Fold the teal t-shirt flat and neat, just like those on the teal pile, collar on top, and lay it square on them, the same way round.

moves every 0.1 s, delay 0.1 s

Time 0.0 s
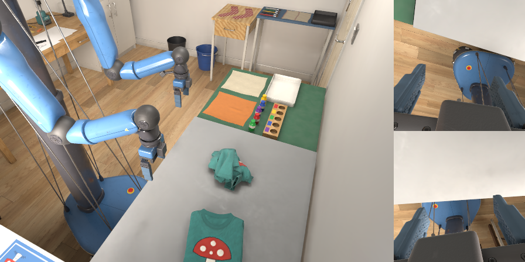C543 R466678396500600500470500405094e391644408 L485684506500600500470500405094e408648513

hold
B502501499
B506504498
B513509496
B519513494
B524517492
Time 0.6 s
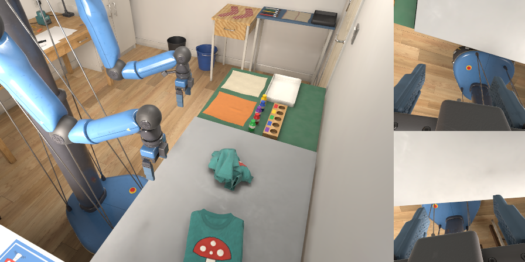C543 R469678396500600500469500405094e394644408 L489684505501600500469500405094e412648514

B528519490
B531521489
B533522489
B534523488
B533522488
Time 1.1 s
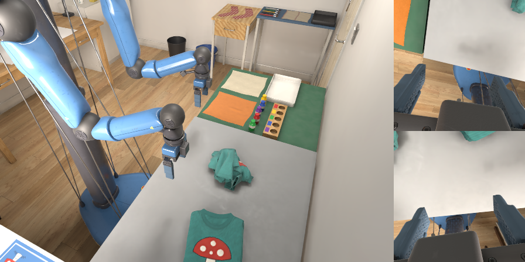C543 R486678397500600500465500406094e410644412 L511684506500600500465500406094e432648517

B531521489
B528519491
B525517492
B520514493
B515510494
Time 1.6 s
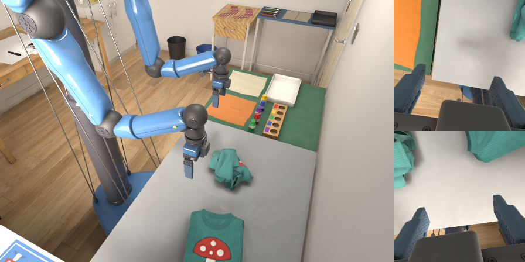C543 R503678398500600500461500408094e427644416 L531685506500600500461500408094e453648520

B508505497
hold
hold
hold
hold
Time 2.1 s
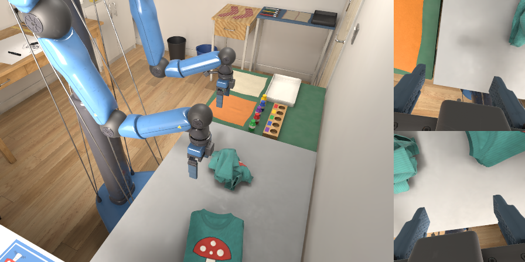C543 R505678398500600500461500408094e431644417 L534684505500600500461500408094e459648520

hold
hold
hold
hold
hold
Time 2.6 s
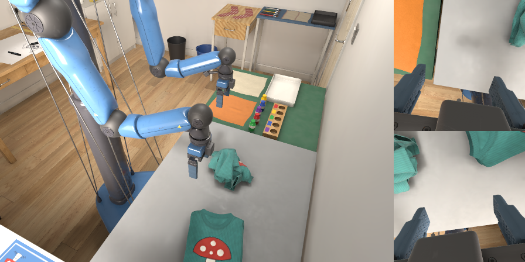C543 R505678398500600500461500408094e431644417 L534685505500600500461500408094e459648520

R497496497499500498500 L500496492
R497492494498499496500 L502494482500500499500
R496489490498499493500 L503491472499500499500
R494486486497499491500 L504489465499500499500
R494484485496499491500 L505487462499500498500
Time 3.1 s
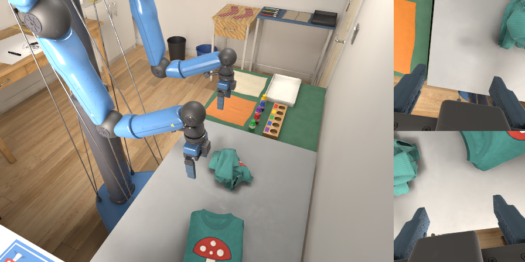C543 R503674394508600497462501408094e428645417 L535681496501600499461500408094e461647519

R494484486496499491500 L504487462499500498500
R493484486496499491500 L504487462499500498500
R493484486497499491500 L505487463
R494484487497498491500 L505488463498500499500
R494484486496498491500 L505488462498500498500
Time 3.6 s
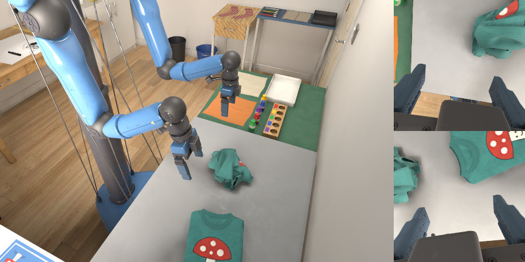C543 R500665386526596491464501407094e420647418 L538674475504600498461500408094e469645512

R494484486496499490500 L505488462
R494484487496499490500 L505486462499500498500
R494483486496499491500 L504486463
R493483486497499491500 L504487463499500499500
R493484487497499491500 L505487462498500498500
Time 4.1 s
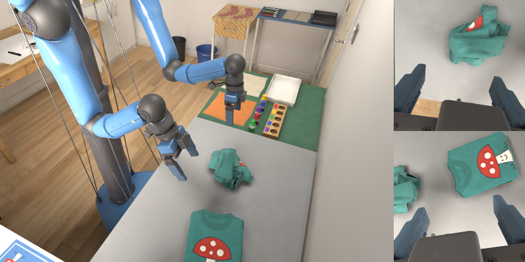C543 R497656379543589485467501406094e413648419 L541667454507600497461500408094e477641501

R494484487496499491500 L505487462
R494483486496499491500 L504487463499500499500
R494483487496499491500 L504488464499500498500
R495486490497499492500 L504490471
R496490493498499494500 L502492479499500499500
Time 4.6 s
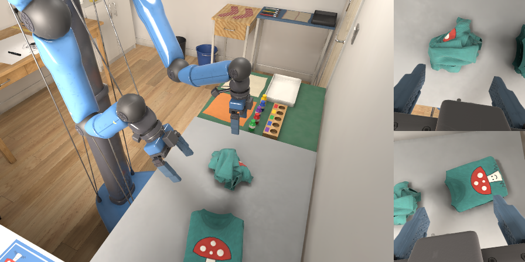C543 R493647371558579481469500405094e408648421 L544661433511599495461500408094e484633488

R498495496 L501496489
hold
hold
hold
hold
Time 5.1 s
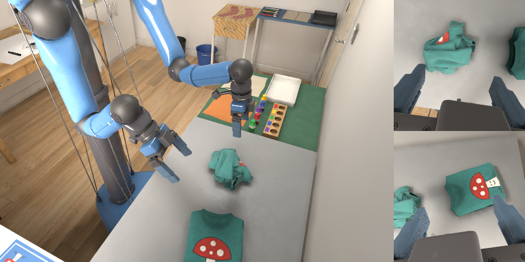C543 R493645370561576480469500405094e407648422 L544659429511599495461499408094e485631485

hold
R499501500 L500501500
R499506500e500506500 L500505500e500506500
R500512500e500513500 L500512501e500513500
R500518501e500518500 L500518501e500518500
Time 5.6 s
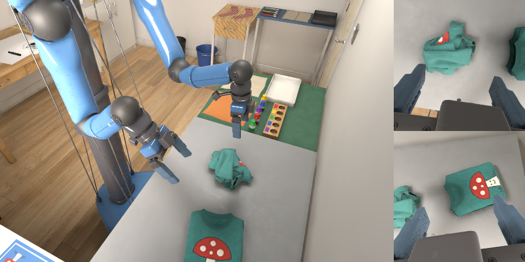C543 R492647370561577480469500405094e407649422 L544661429511599494461499408094e485632485

R501523500e498520501 L500523500e499521501
R500525500e498521502 L500524500e499521501
R500522500e498520501 L500522500e499521500
R500520500e500520500 L499521500e500520500
R500519500e500520500 L499520500e500520500
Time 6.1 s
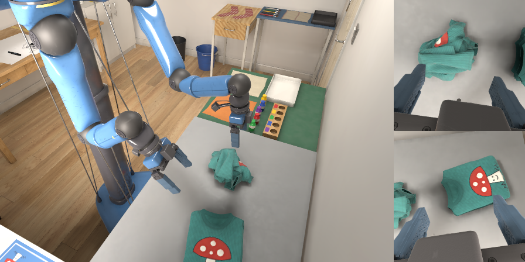C543 R493660370561577480469500405094e406660422 L544674429511599494461499408094e485643485

R500518500e501520499 L500518500e500520500
R500519500e500520500 L500519500e500520500
R500518500e500520500 L500518500e500519500
R499519500e500520500 L500519500e500519500
R499520500e500520500 L500519500e500520500
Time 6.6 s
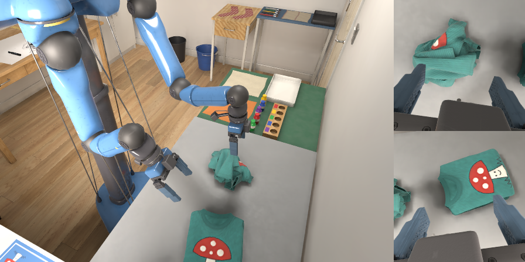C543 R493671370561576480469500405094e406671422 L544685429511599494461499408094e485654485

R500519500e500520500 L500519500e500520500
R500518500e501520500 L500519500e500520500
R500518500e501520499 L500518500e500520500
R500514500e503520497 L500514500e501519499
R500507501e503513497 L500507500e501512499
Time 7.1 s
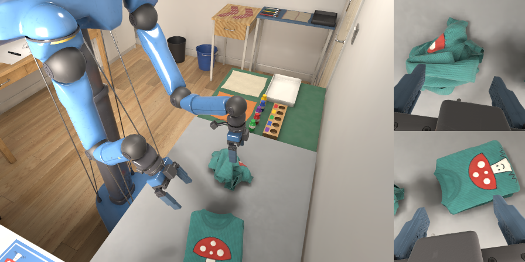C543 R493682370561577480469500405094e406682422 L544696429511599494461499408094e485665485

hold
hold
R499501500
hold
hold
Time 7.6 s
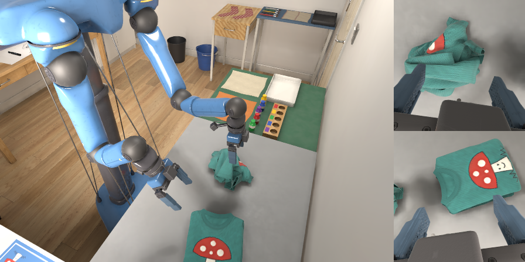C543 R492682370561577480469500405094e407686422 L544696429511599494461499408094e485668485

L500502499500496500500
L501503499500491501492
L502505498500487501500
L502506497499484501487
L501507496499483501500
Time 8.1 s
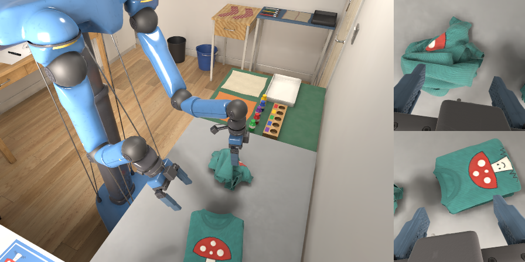C543 R492683370561577480469500405094e407686422 L545698428511599496476499403089e486668484

L501507496500483502495
L502506496500483502500
L502506496499483501494
L502507496499483501500
L502507496499483502495
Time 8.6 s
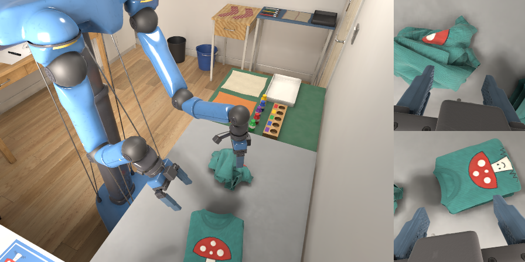C543 R493683370561577480469500405094e407686422 L546702426509600498509497400071e487666482

L502506496499483502500
L502506497500483501495
L501506497500483501500
L501506496499483501495
L502506496499483501500
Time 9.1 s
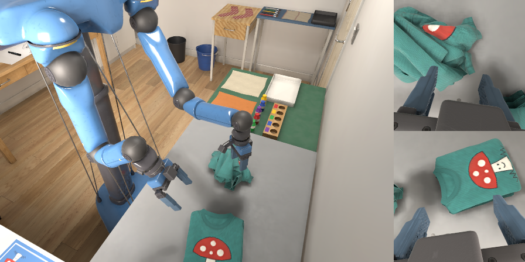C543 R492683370561577480469500405094e407686422 L547706424506600500542497409056e489664480

L502507496500483502495
L502507496500483502500
L502506496499483501495
L502506496499483501500
L501506496499483502495
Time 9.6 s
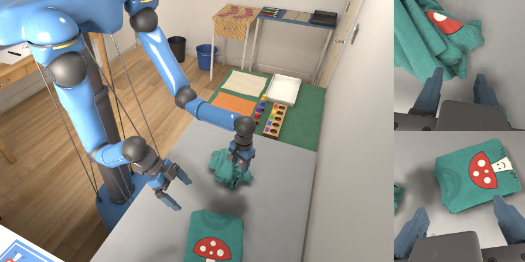C543 R493683370561577480469500405094e407686422 L548710422503600501569498428046e491661478

L501506496499483502500
L502506497500483501497
L502505497500486501500
L501503497500490501500
L500502499500495500500
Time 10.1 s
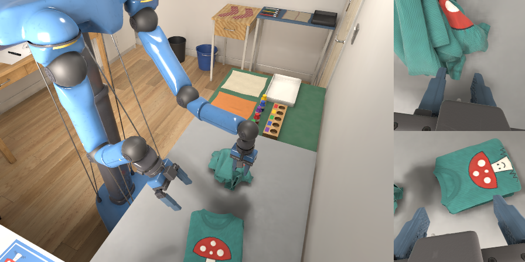C543 R492683370561577480469500405094e407686422 L549713420500600500588500452038e493659476

hold
hold
hold
L500504500
L500509500
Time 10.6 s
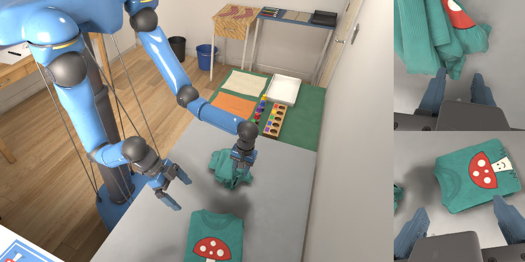C543 R492683370561577480469500405094e407686422 L549714419500600500589500454038e493658476

L500515501
L500518501
L500520500
L501519500
L501515500
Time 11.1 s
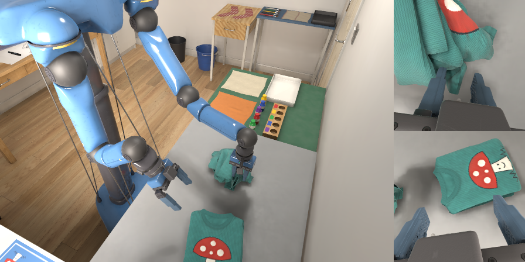C543 R492683370561577480469500405094e407686422 L549723420500600500589500454038e493658476

L500511500
hold
L500501500
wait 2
L500499500500500500462
hold
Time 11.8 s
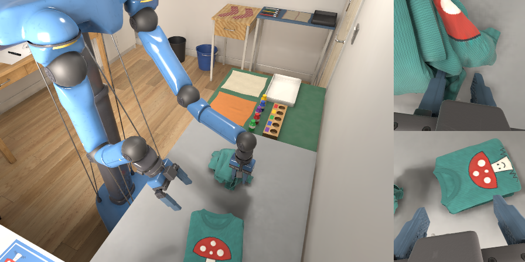C543 R492683370561577480469500405094e407686422 L549727420500600500589500454038e494658476

hold
hold
hold
hold
hold
